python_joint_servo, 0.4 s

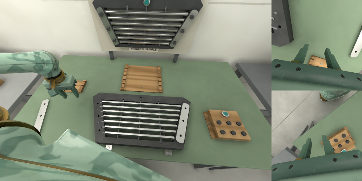R joints -24 100 17 127 115 -89 73, 340 -388 152, 0 0 -100, 10 100 0, 32. L joints 61 99 -81 124 102 -79 78, 289 457 82, 0 0 -100, -47 88 0, 50. Torso joints 366. Base. Head 23 53. Camera 124 29 545, 56 24 -80, 40 -92 0
right.servo_j([-0.410, 1.749, 0.293, 2.214, 2.015, -1.545, 1.266])
right.gripper.move(0.032)
left.servo_j([1.069, 1.721, -1.411, 2.161, 1.781, -1.370, 1.360])
left.gripper.move(0.050)
torso.move(0.366)
base.move(0.000, 0.000, 0.000)
head.move(0.408, 0.920)

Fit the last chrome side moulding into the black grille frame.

right.servo_j([-0.410, 1.750, 0.293, 2.214, 2.016, -1.546, 1.267])
left.servo_j([1.119, 1.875, -1.527, 1.941, 1.892, -1.251, 1.000])
head.move(0.407, 0.919)
